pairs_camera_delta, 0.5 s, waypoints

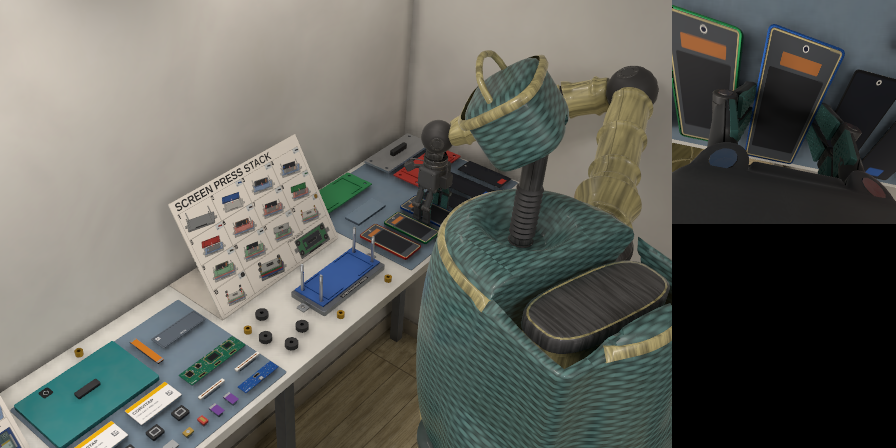R 263 -40 2223, -1 81 59, 65 -44 61, 75. Base. Camera 1306, 1 -81 -59

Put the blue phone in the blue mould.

position x=-17 y=-47 z=-56 rotation rx=+0.0 ry=+4.4 rz=+3.2 grip=-12 | base forward=+0 left=+0 turn_left=+0.0
